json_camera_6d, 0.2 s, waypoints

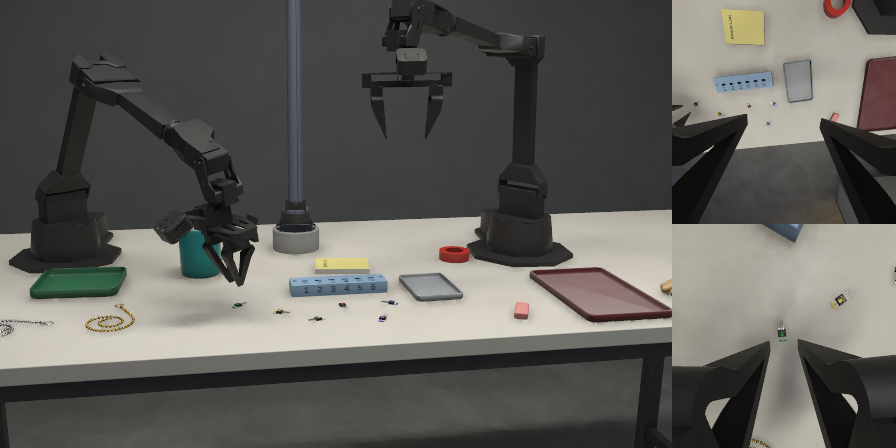R -172 90 1292, 12 94 33, 64 19 -75, 25. L 120 -157 1325, 2 98 22, 100 -2 -1, 66. Camera 1227, 0 -97 -24
{"right": {"position": [-0.172, 0.090, 1.292], "rotation": [0.762, -0.300, 0.574, 0.637, 0.188, -0.748], "gripper": 0.025}, "left": {"position": [0.120, -0.157, 1.325], "rotation": [0.002, -0.217, 0.976, 1.000, -0.015, -0.006], "gripper": 0.066}}

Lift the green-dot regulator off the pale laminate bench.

{"right": {"position": [-0.173, 0.114, 1.300], "rotation": [0.762, -0.300, 0.574, 0.637, 0.188, -0.748], "gripper": 0.025}, "left": {"position": [0.120, -0.156, 1.324], "rotation": [0.002, -0.214, 0.977, 1.000, -0.015, -0.005], "gripper": 0.066}}
